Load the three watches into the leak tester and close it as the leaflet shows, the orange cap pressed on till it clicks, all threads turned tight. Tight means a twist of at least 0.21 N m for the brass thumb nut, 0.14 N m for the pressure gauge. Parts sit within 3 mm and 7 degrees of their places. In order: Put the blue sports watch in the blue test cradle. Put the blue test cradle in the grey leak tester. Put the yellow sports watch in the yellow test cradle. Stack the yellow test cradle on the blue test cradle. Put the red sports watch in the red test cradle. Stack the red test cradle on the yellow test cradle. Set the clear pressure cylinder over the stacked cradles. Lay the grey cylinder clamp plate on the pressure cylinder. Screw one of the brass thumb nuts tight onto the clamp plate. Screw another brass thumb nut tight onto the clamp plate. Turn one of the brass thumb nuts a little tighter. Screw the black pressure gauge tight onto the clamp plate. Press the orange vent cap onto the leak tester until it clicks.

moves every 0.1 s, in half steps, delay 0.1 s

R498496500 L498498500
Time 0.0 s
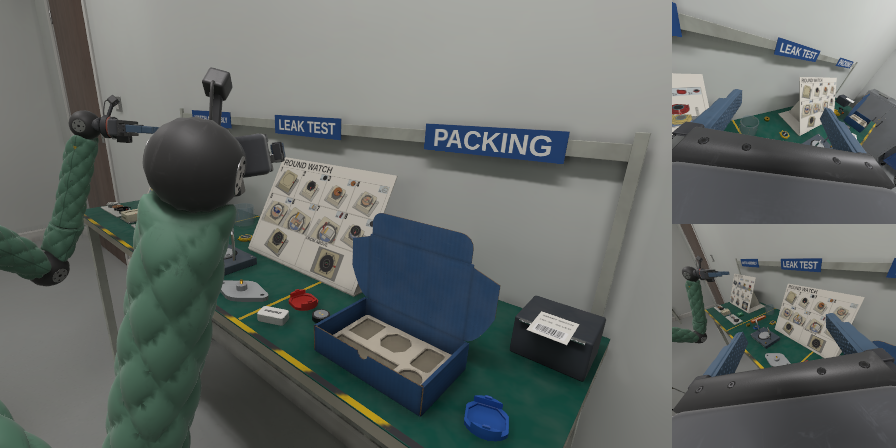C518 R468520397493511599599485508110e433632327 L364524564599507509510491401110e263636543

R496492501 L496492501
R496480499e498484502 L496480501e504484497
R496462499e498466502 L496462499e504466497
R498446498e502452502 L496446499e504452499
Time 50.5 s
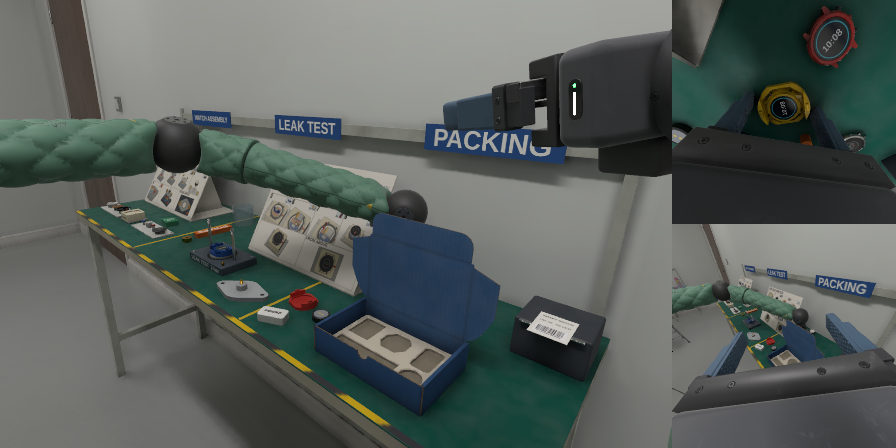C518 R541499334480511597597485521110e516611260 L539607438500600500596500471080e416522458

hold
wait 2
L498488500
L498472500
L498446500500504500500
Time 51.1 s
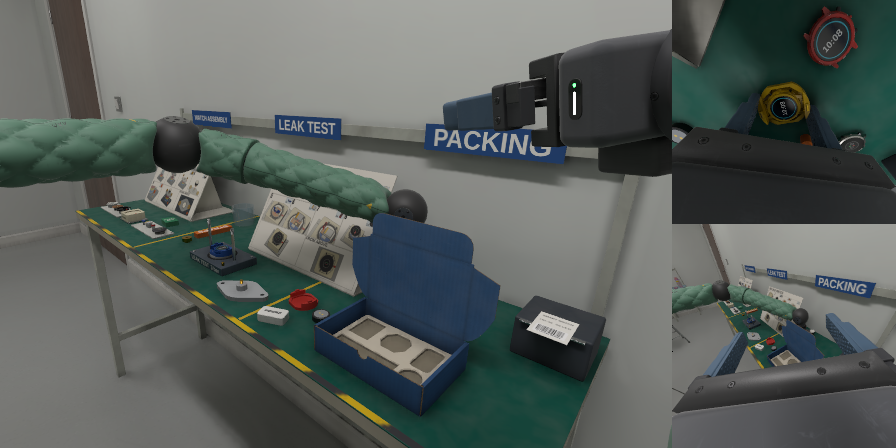C518 R541499334480511597597485521110e516611260 L539606438500600500596500471065e416521458

L496416499500510500500
L496392501500514500500
L496378501500516500500
L490376504500516500500
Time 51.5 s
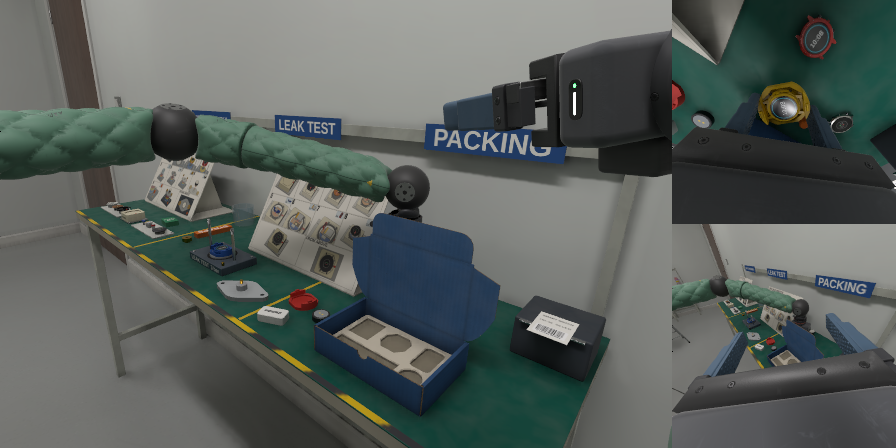C518 R541499334480511597597485521110e516611260 L539592438500600500594500465065e415513459

L481374509500516500500
L457390523500516500500
L431416535498516500500
L405442552500516500500e425474549
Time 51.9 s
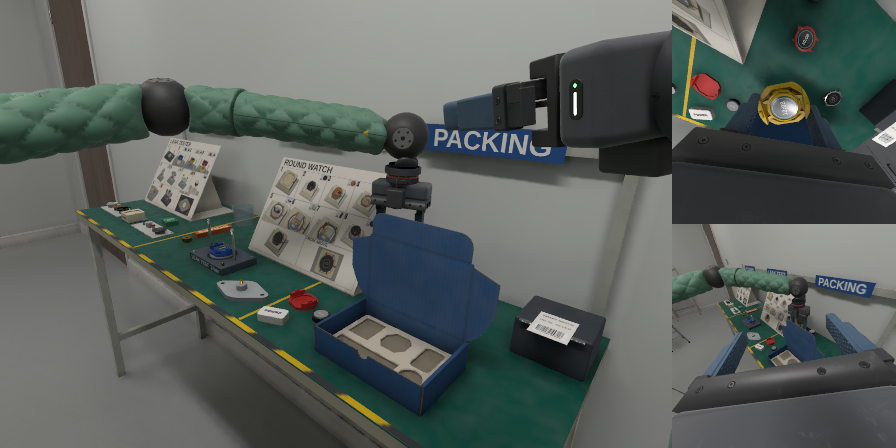C518 R541500334480510597597485521110e516611260 L535568440500600501589500455065e410501462

L394470558500516500500e415486552
L388488559500516500500e409498553
L386498561498518500500e407508551
L390500558498518502500
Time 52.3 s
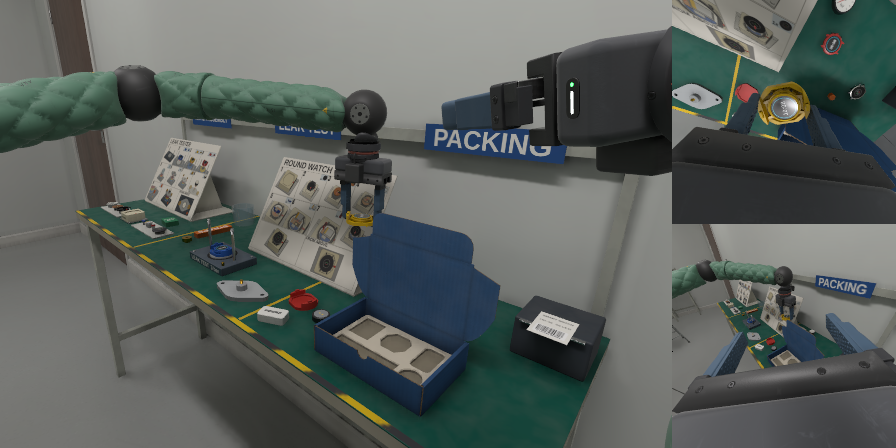C518 R541499334480511597597485521110e516611260 L515560451501600501583500445065e390496474

L388498561500516502500
L386498559500516500500
L386496561500516500500
L386498561500516500500
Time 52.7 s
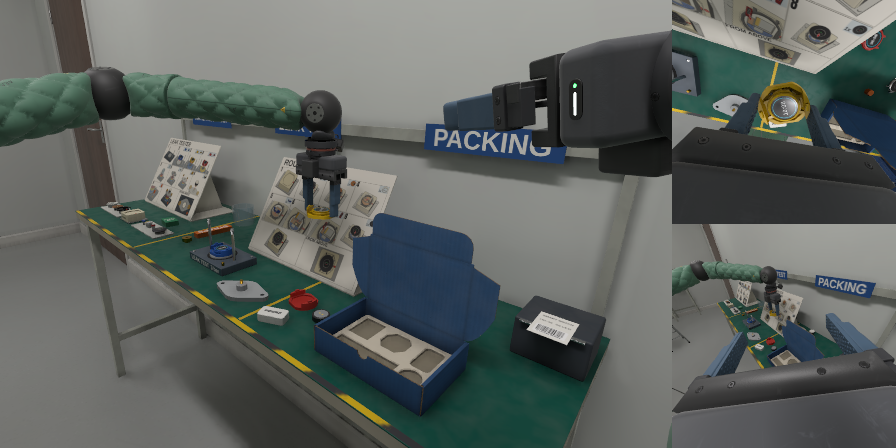C518 R541499334480510597597485521110e515611260 L493560463500600500576500435065e367496483

L388498561500516500500e402508522
L390498558500516500500
L388496559500516502500
L388496559500516502500
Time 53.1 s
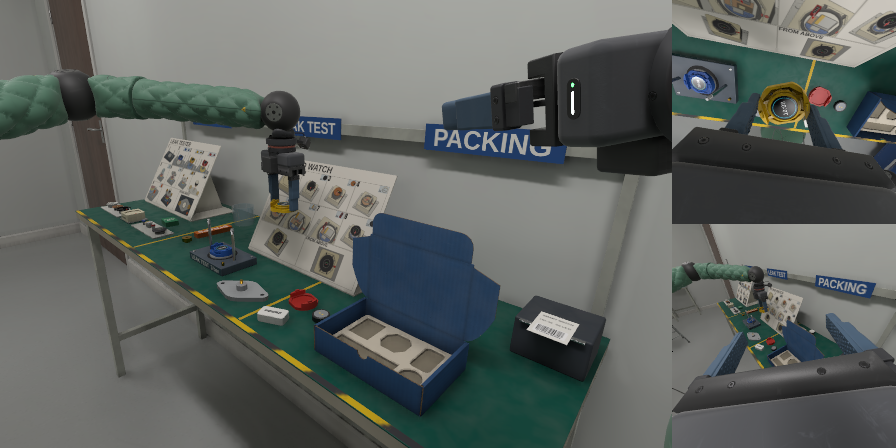C518 R541499334480511597597485521110e516611260 L471560475501600501568500427065e344497488

L390498558500516500500
L388498561500516500500e401516502
L388500559500516500500e406512497
L392510556500516500500e412516494
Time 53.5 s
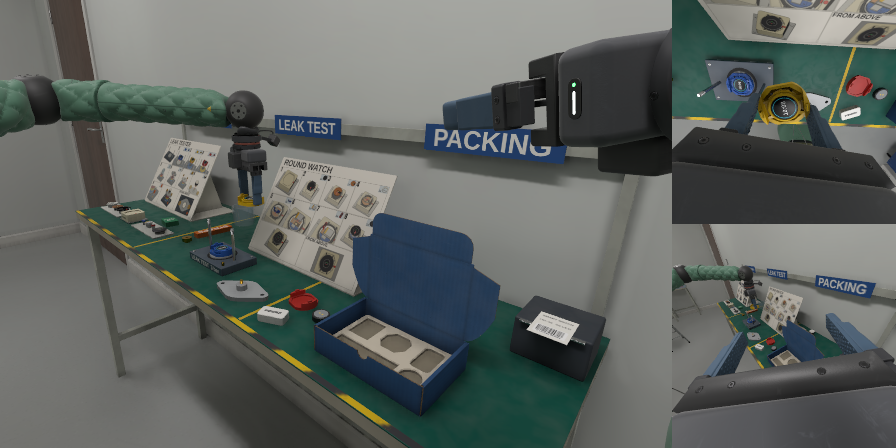C518 R541499334480511597597485521110e516611260 L448561488501600501559500419065e321500490

L397530553500518500500e418530493
L418558544500518500500e436536494
L452586526500516500500e471536499
L478602512500514502500
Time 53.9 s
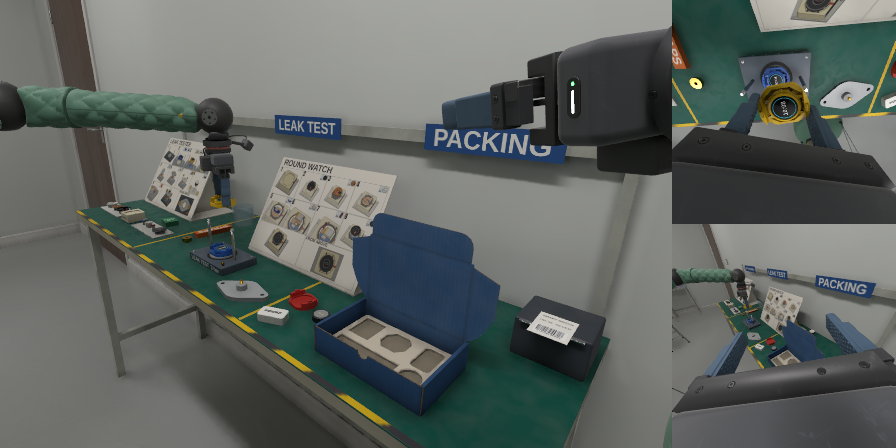C518 R540499334480511597597485521110e515611260 L428567499501600500549500413065e301505488

L492602503500514502500
L498582498500510500500
L497556496500506498500
L497528496
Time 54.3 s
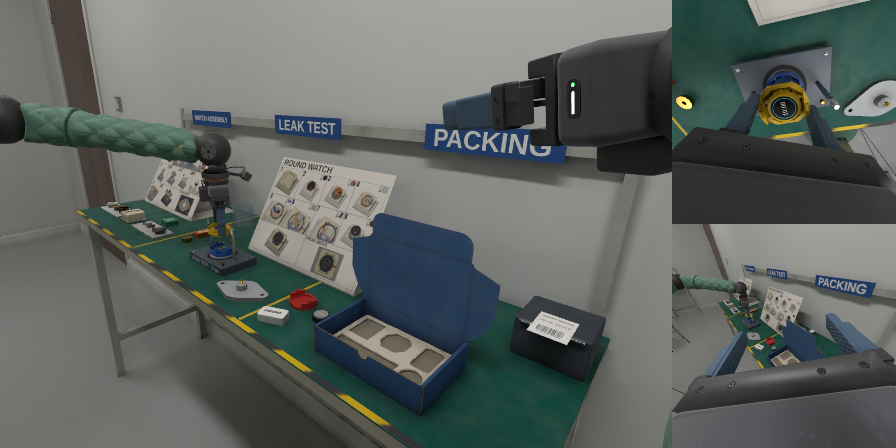C518 R541499334480511597597485521110e516611260 L425587500500600500540500408065e300512488

L498508498502502500500
hold
L500496498500500500500
hold
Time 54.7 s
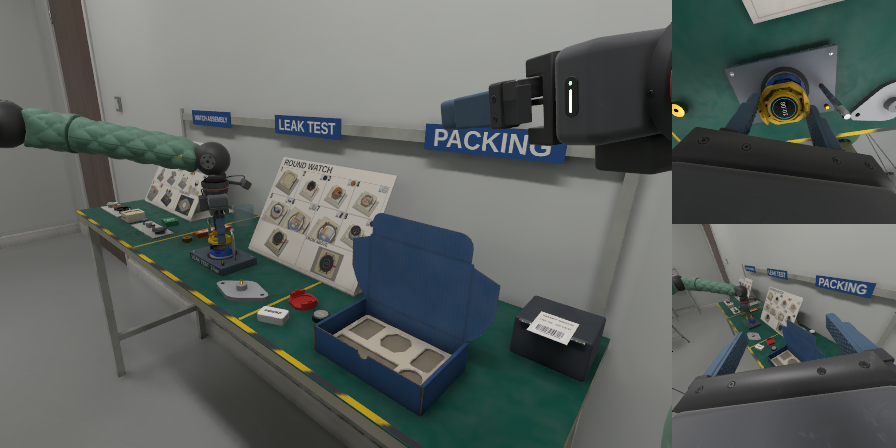C518 R540499334480511597597485521110e516611260 L425591500501600501539500408065e300514489

hold
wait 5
L502498498
hold
hold
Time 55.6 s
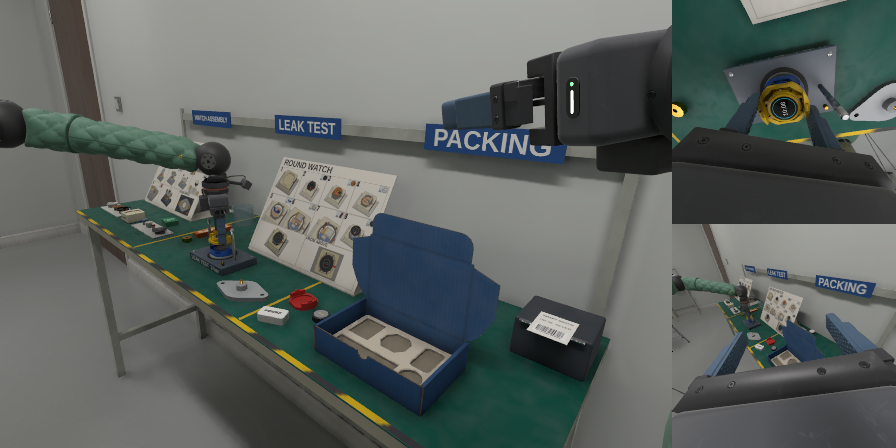C518 R541499334480511597597485521110e516611260 L425591500501600500539500408065e300514489

hold
L498496498
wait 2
L500506500
L500514500
L498516498
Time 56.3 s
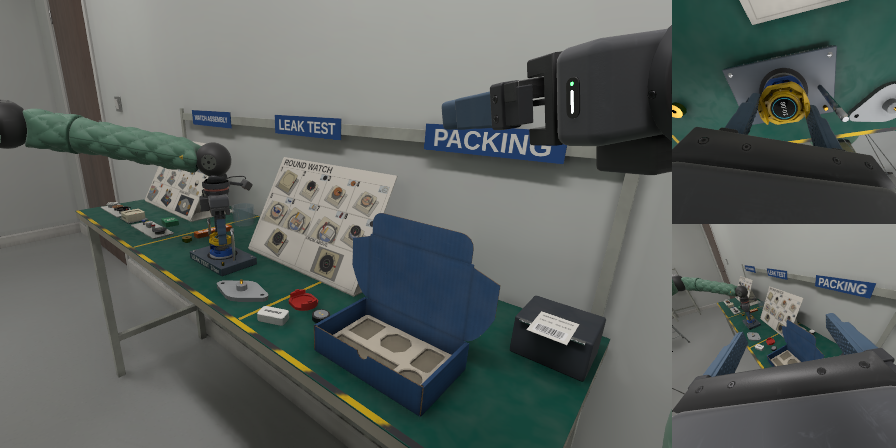C518 R541499334480511597597485521110e516611260 L425592500501600500539500408065e301514489

L498512498
L498510498
L500506498
L500502498
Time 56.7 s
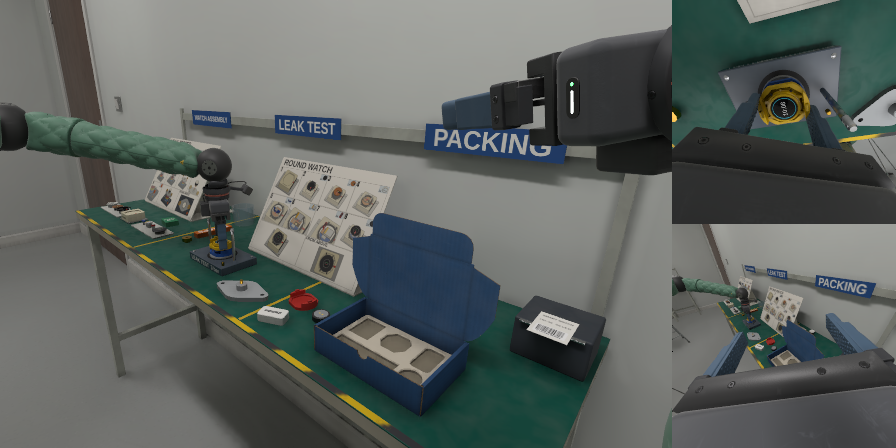C518 R541499334480511597597485521110e516611260 L425596500501600500539500408065e301516489

hold
hold
L498498500502500500510
L498498500502500500507
hold
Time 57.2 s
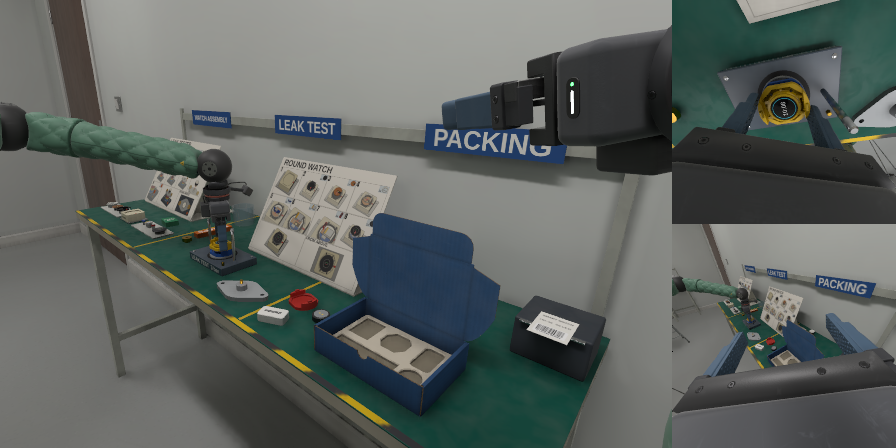C518 R541499334480511597597485521110e516611260 L425596500500600501539501408075e301516489

hold
L497488496
L493472493e506490501
L488446488500504500500e498476498
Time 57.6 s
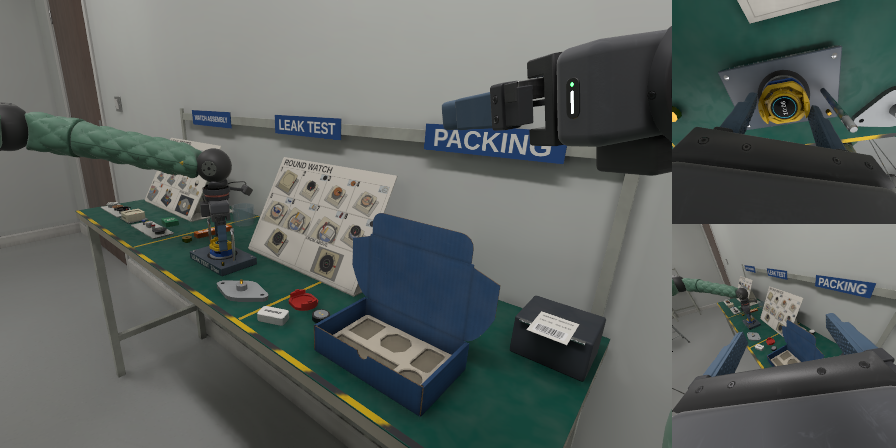C518 R541499334480511597597485521110e516611260 L425595500500600501539501408072e301516489

L483416484500510500500
L484398476500516500500
L491380471500520500500
L510384462498522500500
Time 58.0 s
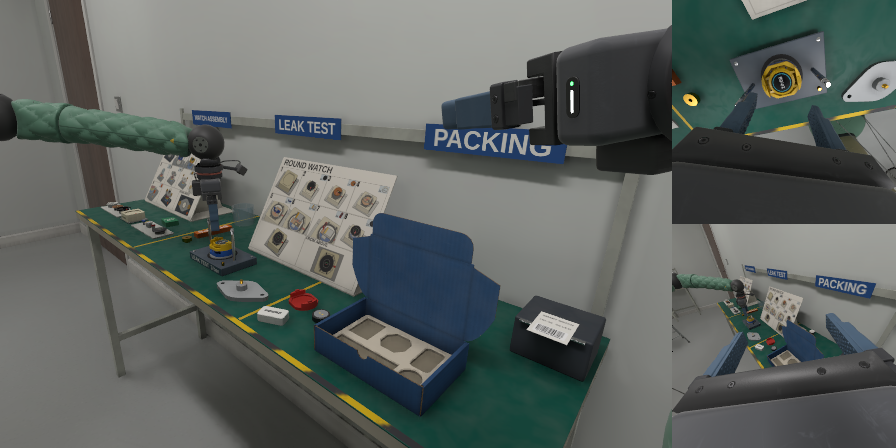C518 R541499334480511597597485521110e516611260 L423578496501600501531501405072e297510488

L535394454498522500500e545456505
L566426447500522500500
L594460444500522500500
L609498448500522502500
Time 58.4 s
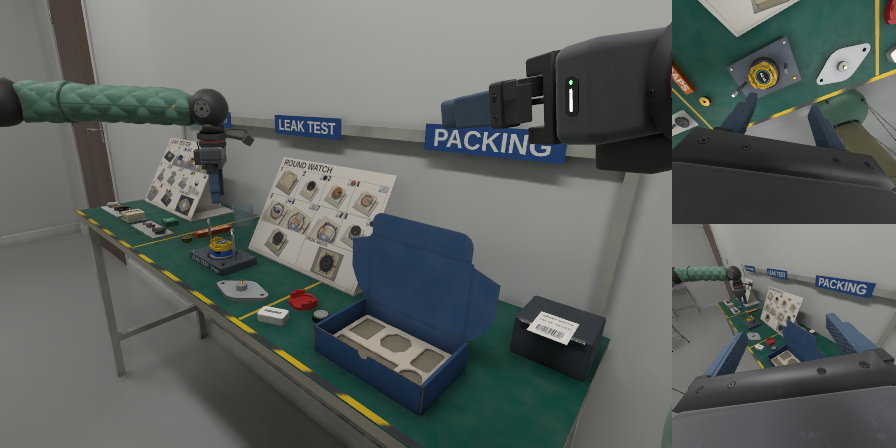C518 R541499334480511597597485521110e515611260 L432559487501600501516501401072e303502488

L615510449500524500500e633496511
L615514449500524500500e632498505
L615514449500522500500e632500499
L614514451500522498500
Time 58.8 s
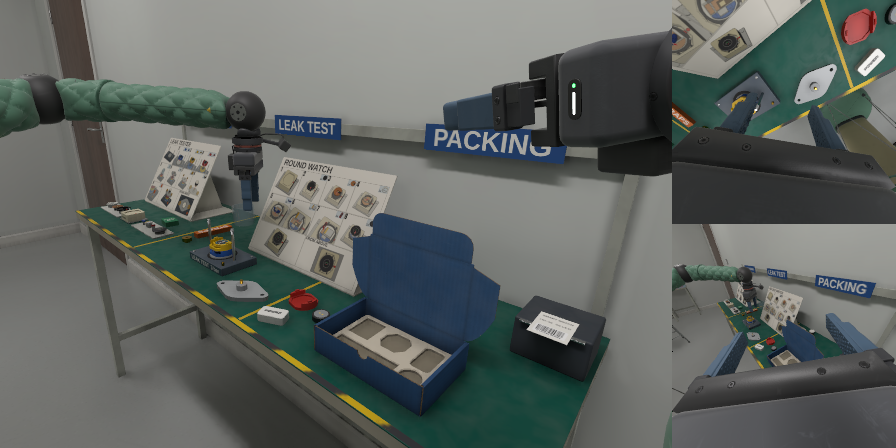C518 R541500334480511597597485521110e515611260 L456562477500600501499501400072e326500490

L614514451500522498500
L612514452500522500500
L612516452500522500500e628514477
L612514452500524498500e631510469
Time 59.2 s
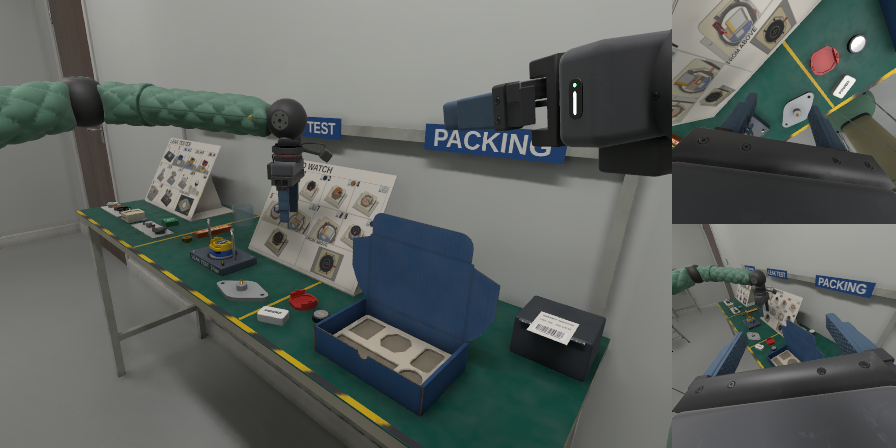C518 R541499334480511597597485521110e516611260 L480565466499600500484500401072e352501488

L614512451500524498500
L614514451500522498500
L612514454500522498500
L612514454502522498500
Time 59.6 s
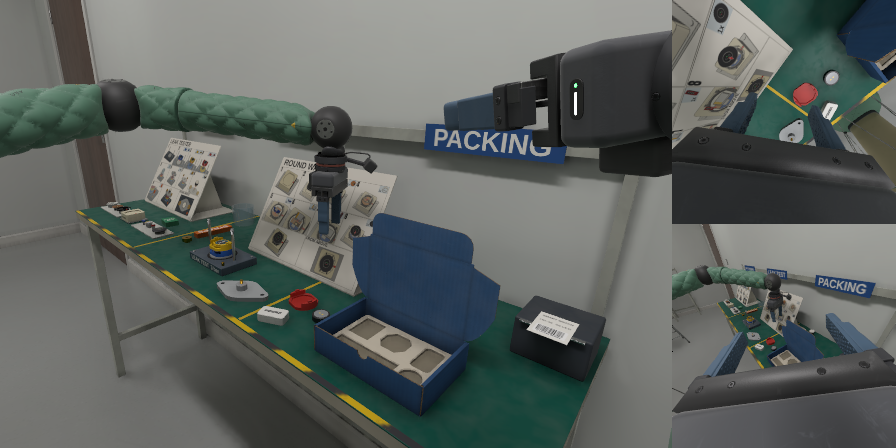C518 R541499334480511597597485521110e516611260 L504568456500600499468499405072e376503481

L614514451502524498500
L615522457502524498500
L613534470500522498500
L606550491500522500500
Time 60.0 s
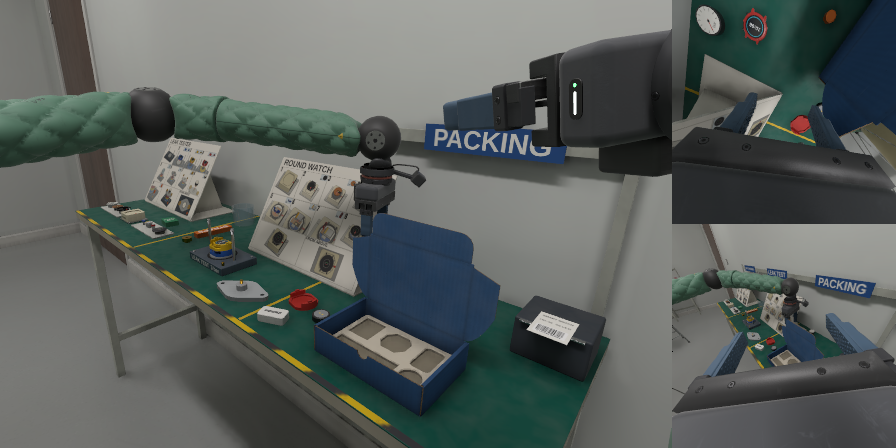C518 R541499334480511597597485521110e516611260 L528573447500600500452500412072e400507469

L595568513500522500500
L576576530502522498500
L556578544502520498500
L537562543502516498500
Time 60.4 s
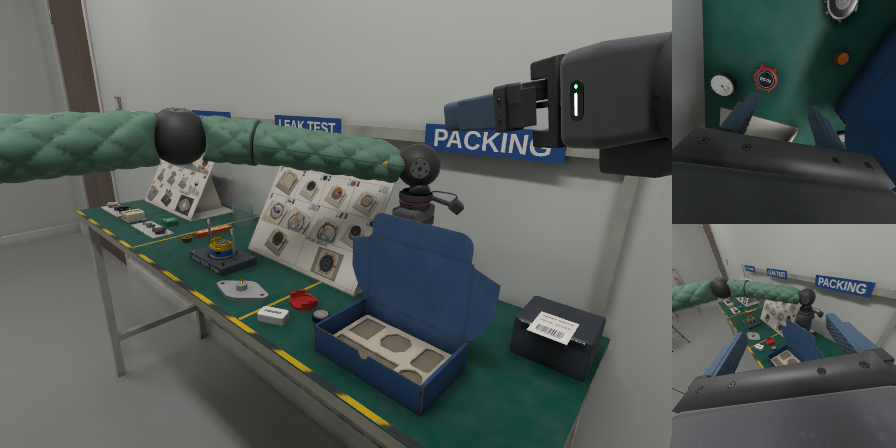C518 R541500334480511597597485521110e516611260 L547588450499600500439499421072e419517455

L523544531
L511522518502504498500
L502508510
hold
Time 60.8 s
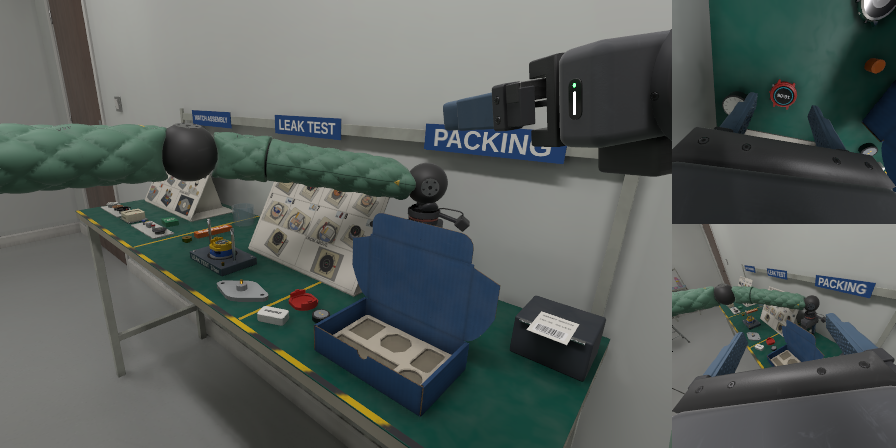C518 R541499334480511597597485521110e516611260 L552596455500600500434500425072e426524449

hold
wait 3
L494496501
hold
hold
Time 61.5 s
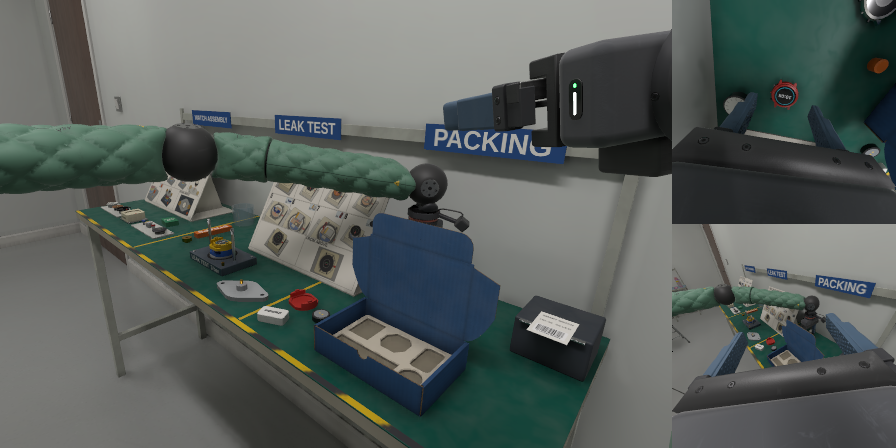C518 R541499334480511597597485521110e516611260 L552597455500600500434500425072e426524449

hold
hold
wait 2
L496508499500500500488
L494522499
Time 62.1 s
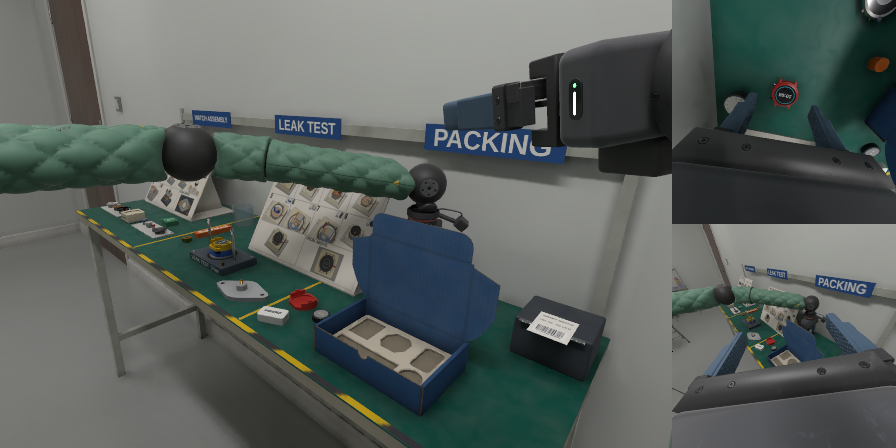C518 R541499334480511597597485521110e516611260 L552597456500600500434500425072e425524449

L494538499
L496542499
L496534499
L496520499
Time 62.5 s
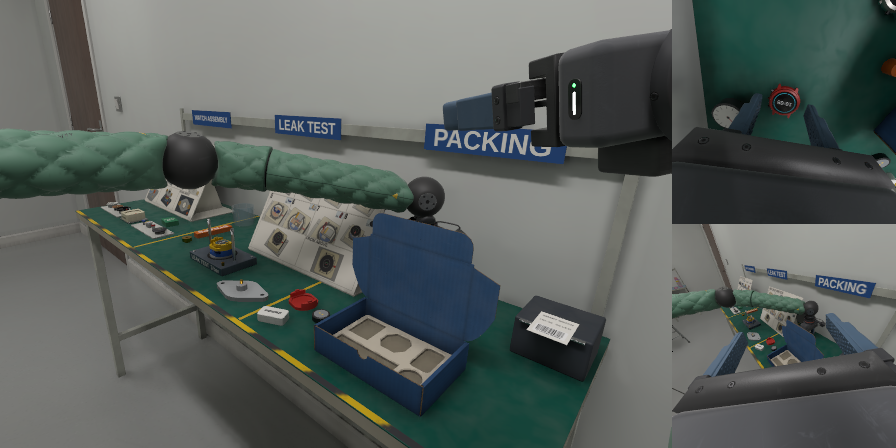C518 R541500334480511597597485521110e516611260 L552605455500600500434500425060e426528449

L496508501
hold
hold
L496496499
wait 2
